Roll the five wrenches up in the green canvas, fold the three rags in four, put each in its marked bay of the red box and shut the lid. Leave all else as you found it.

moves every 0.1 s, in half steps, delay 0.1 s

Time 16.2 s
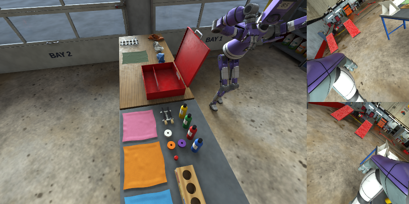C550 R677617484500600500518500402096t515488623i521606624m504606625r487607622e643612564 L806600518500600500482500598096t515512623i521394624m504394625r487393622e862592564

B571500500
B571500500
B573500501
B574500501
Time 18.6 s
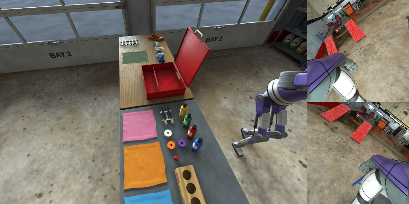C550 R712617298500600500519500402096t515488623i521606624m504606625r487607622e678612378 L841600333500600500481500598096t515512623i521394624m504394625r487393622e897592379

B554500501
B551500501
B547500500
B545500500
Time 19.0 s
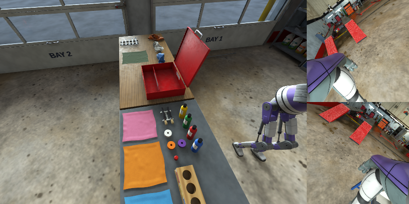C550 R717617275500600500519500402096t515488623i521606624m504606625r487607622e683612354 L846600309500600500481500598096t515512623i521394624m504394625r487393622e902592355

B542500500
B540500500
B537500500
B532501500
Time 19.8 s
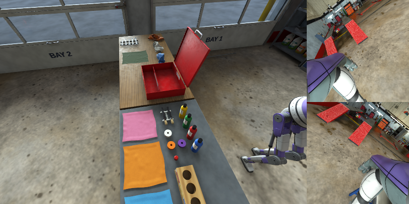C550 R723617244500600500519500402096t515488623i521606624m504606625r487607622e689612322 L852600279500600500481500598096t515512623i521394624m504394625r487393622e908592323

B516500500
B513500500
B509500500
B506500500
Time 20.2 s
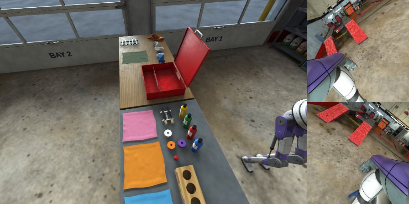C550 R724617238500600500519500402096t515488623i521606624m504606625r487607622e690612315 L853600273500600500481500598096t515512623i521394624m504394625r487393622e909592316

hold
hold
hold
B501500500
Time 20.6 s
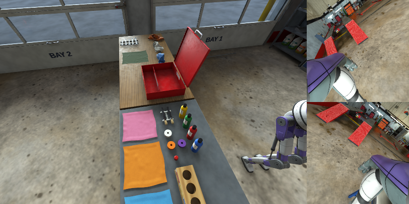C550 R725617237500600500519500402096t515488623i521606624m504606625r487607622e691612313 L853600272500600500481500598096t515512623i521394624m504394625r487393622e910592315

B504500500
B509500500
B514500500
B518500500
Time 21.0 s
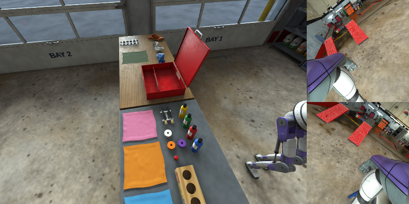C550 R725617235500600500519500402096t515488623i521606624m504606625r487607622e691612312 L854600270500600500481500598096t515512623i521394624m504394625r487393622e910592313

B522500500
B526500500
B530500500
B534500500
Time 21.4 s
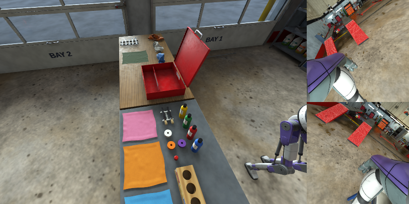C550 R727617224500600500519500402096t515488623i521606624m504606625r487607622e693612302 L856600259500600500481500598096t515512623i521394624m504394625r487393622e912592304

B538500500
B542500500
B546500500
B550500500
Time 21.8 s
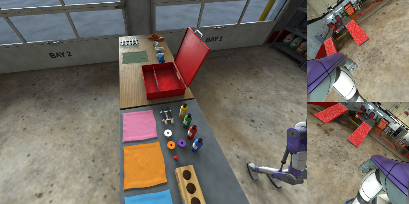C550 R730617207500600500519500402096t515488623i521606624m504606625r487607622e696612286 L859600242500600500481500598096t515512623i521394624m504394625r487393622e915592288

B551500500
B555500500
B558500499
B562500499
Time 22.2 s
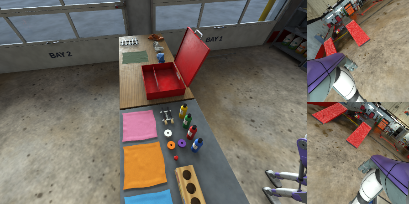C550 R735617184500600500519500402096t515488623i521606624m504606625r487607622e700612264 L864600219500600500481500598096t515512623i521394624m504394625r487393622e919592265

B563500500
B565500500
B568500500
B571500500
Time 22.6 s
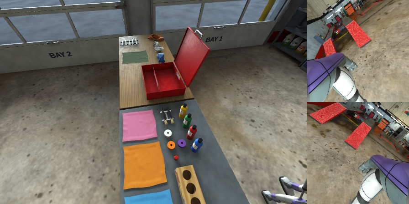C550 R740617157500600500519500402096t515488623i521606624m504606625r487607622e706612237 L869600192500600500481500598096t515512623i521394624m504394625r487393622e925592238

B571500500
B571500500
B574500500
B573500500
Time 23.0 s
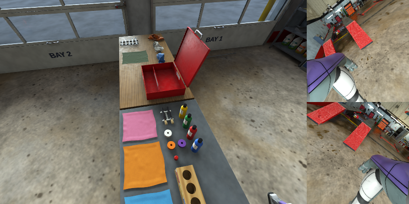C550 R746617125500600500519500402096t515488623i521606624m504606625r487607622e712612206 L875600160500600500481500598096t515512623i521394624m504394625r487393622e930592207

B573500500
B575500500
B573500500
B574500500
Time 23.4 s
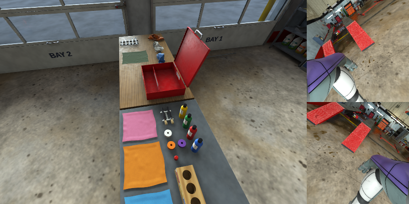C550 R752617093500600500519500402096t515488623i521606624m504606625r487607622e718612173 L881600127500600500481500598096t515512623i521394624m504394625r487393622e937592174

B573500499
B573500499
B569500500
B570500500
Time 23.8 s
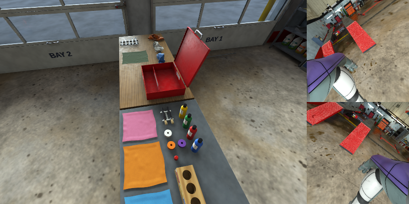C550 R758617061500600500519500402096t515488623i521606624m504606625r487607622e724612142 L887600095500600500481500598096t515512623i521394624m504394625r487393622e943592142

B568500500
B565500500
B565500500
B562500500
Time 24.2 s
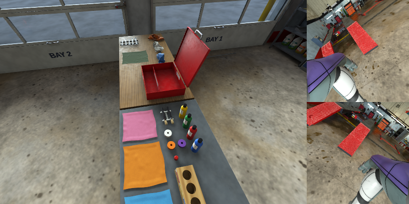C550 R764617032500600500519500402096t515488623i521606624m504606625r487607622e729612112 L893600067500600500481500598096t515512623i521394624m504394625r487393622e948592113

B560500500
B555500500
B553500500
B550500500
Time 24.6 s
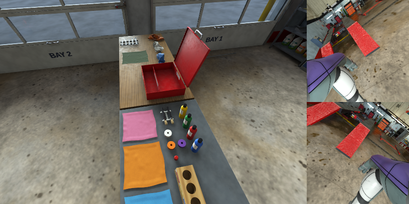C550 R769617007500600500519500402096t515488623i521606624m504606625r487607622e734612086 L898600041500600500481500598096t515512623i521394624m504394625r487393622e953592087

B547500500
B543500500
B538500500
B534500500
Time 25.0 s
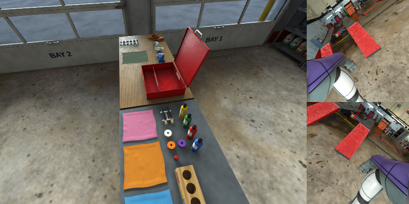C550 R772617000500600500519500402096t515488623i521606624m504606625r487607622e738612066 L901600021500600500481500598096t515512623i521394624m504394625r487393622e957592066

B531500499
B527500499
B522500500
B518500501
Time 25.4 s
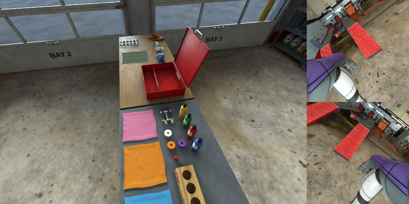C550 R775617000500600500519500402096t515488623i521606624m504606625r487607622e741612052 L904600008500600500481500598096t515512623i521394624m504394625r487393622e960592052

B514500500
B509500500
B505500500
B503500498
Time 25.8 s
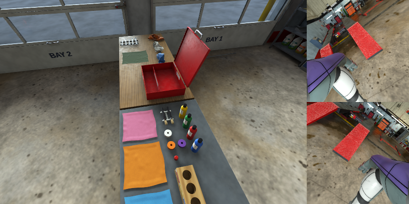C550 R776617000500600500519500402096t515488623i521606624m504606625r487607622e742612046 L905600003500600500481500598096t515512623i521394624m504394625r487393622e961592046

B505500494
B510500488
B516499481
B522499474
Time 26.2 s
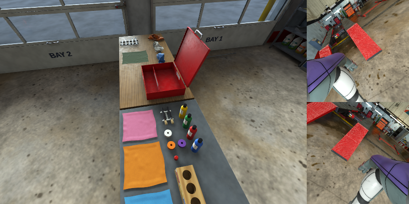C550 R773617000500600500516500401096t515488623i521606624m504606625r487607622e742612046 L903600000500600500484500599096t515512623i521394624m504394625r487393622e961592042

B528499467
B534499461
B538499456
B542498450
